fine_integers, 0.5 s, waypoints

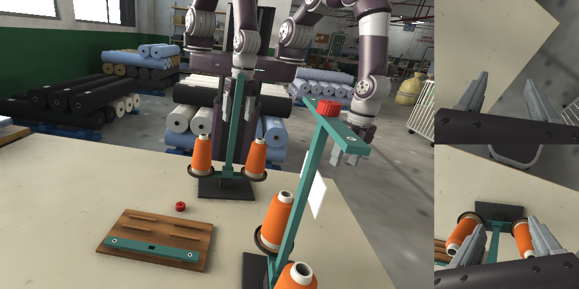R 375 14 223, 1 1 -100, -47 88 1, 68. L 435 356 150, 0 -1 -100, -40 92 -1, 60. Base. Camera 1124 21 460, -91 -7 -42, -13 99 10
37529,1412,22267,-7545,30390,133,6811,43458,35616,14995,6439,-30716,132,5969,0,0,0

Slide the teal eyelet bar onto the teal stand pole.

42599,-8249,22257,-13124,28545,62,4211,43479,35609,14994,6440,-30723,118,5969,-10,13,0
